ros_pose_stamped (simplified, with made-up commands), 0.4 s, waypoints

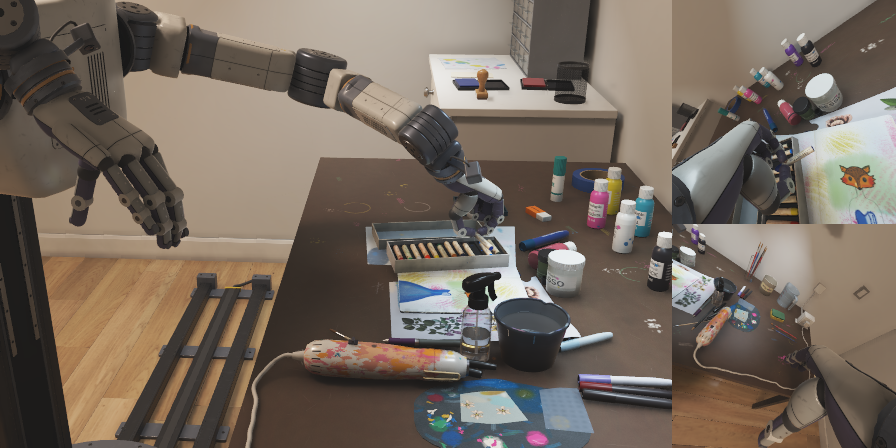R 410 -321 291, 0 0 -100, 100 0 0, 96, tips 15 -12 123, 21 106 124, 4 106 125, -13 107 122, -28 104 102. L 679 277 68, -7 8 -99, -71 -70 0, 0, tips 18 -36 106, 19 -54 108, 6 -45 63, -10 -43 56, -22 -42 51. Base. Camera 855 -949 588, -30 88 -38, 95 33 0
right_pose: {position: {x: 0.4099, y: -0.3212, z: 0.2912}, orientation: {x: -0.707, y: -0.707, z: -0.001, w: 0.000}}
right_gripper: {position: 0.0960}
right_thumb: {thumb_x: 0.0150, thumb_y: -0.0120, thumb_z: 0.1231}
right_index: {index_x: 0.0211, index_y: 0.1056, index_z: 0.1242}
right_middle: {middle_x: 0.0040, middle_y: 0.1063, middle_z: 0.1253}
right_ring: {ring_x: -0.0125, ring_y: 0.1067, ring_z: 0.1216}
right_little: {little_x: -0.0281, little_y: 0.1043, little_z: 0.1022}
left_pose: {position: {x: 0.6790, y: 0.2775, z: 0.0683}, orientation: {x: -0.922, y: 0.384, z: 0.048, w: 0.022}}
left_gripper: {position: 0.0000}
left_thumb: {thumb_x: 0.0178, thumb_y: -0.0358, thumb_z: 0.1060}
left_index: {index_x: 0.0194, index_y: -0.0540, index_z: 0.1081}
left_middle: {middle_x: 0.0063, middle_y: -0.0445, middle_z: 0.0628}
left_ring: {ring_x: -0.0099, ring_y: -0.0431, ring_z: 0.0556}
left_little: {little_x: -0.0219, little_y: -0.0422, little_z: 0.0507}
base: {forward: 0.0000, left: 0.0000, turn_left: 0.000}

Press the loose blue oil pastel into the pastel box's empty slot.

right_pose: {position: {x: 0.4099, y: -0.3213, z: 0.2911}, orientation: {x: -0.707, y: -0.707, z: 0.000, w: 0.000}}
left_pose: {position: {x: 0.6715, y: 0.3400, z: 0.0597}, orientation: {x: -0.864, y: 0.497, z: 0.067, w: 0.041}}
left_gripper: {position: 0.0001}
left_thumb: {thumb_x: 0.0187, thumb_y: -0.0415, thumb_z: 0.1035}
left_index: {index_x: 0.0201, index_y: -0.0489, index_z: 0.1050}
left_middle: {middle_x: 0.0063, middle_y: -0.0440, middle_z: 0.0635}
left_ring: {ring_x: -0.0100, ring_y: -0.0434, ring_z: 0.0555}
left_little: {little_x: -0.0214, little_y: -0.0418, little_z: 0.0510}
